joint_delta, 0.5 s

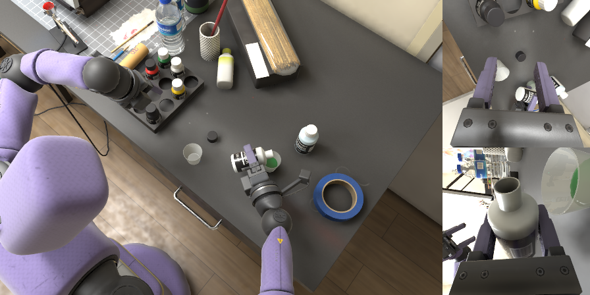R joints 75 62 -83 97 -8 20 -24, 480 -117 66, 56 80 -21, 8 -30 -95, 43. L joints 102 46 -65 118 -100 102 144, 405 120 165, 41 -4 -91, 88 -23 41, 42. Torso joints 202. Camera 160 -294 920, 31 26 -91, 65 -76 0

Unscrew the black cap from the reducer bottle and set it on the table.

R505499496495509510521494
